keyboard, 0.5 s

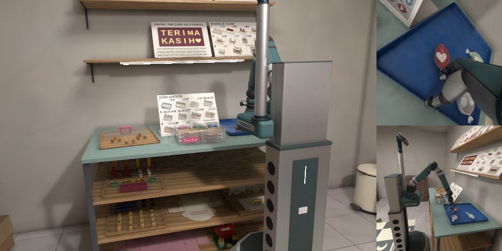R 403 424 1797, 10 93 -37, -16 38 91, 50, tips 15 2 125, 15 92 126, 6 43 74. Base. Camera 466, -1 22 98, 100 3 0

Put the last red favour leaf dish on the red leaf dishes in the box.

> d8 r13 w10 e1
